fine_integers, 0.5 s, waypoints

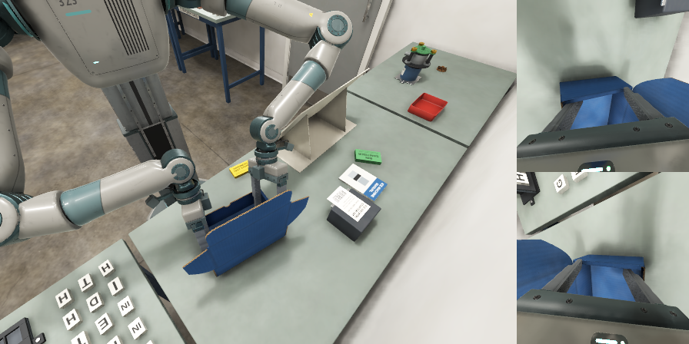R 556 -25 68, 40 -7 -91, -89 21 -41, 99. L 564 188 67, 45 -23 -86, 89 20 41, 100. Base. Camera 856 -40 723, -53 34 -78, 55 84 -1
55586,-2488,6783,-17561,22154,-4448,9890,56359,18779,6709,17158,19849,1675,9973,0,0,0

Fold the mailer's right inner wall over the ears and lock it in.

55738,-3481,6384,-17547,20900,-5566,9750,56080,18843,5663,17401,20084,1270,9744,7,6,6
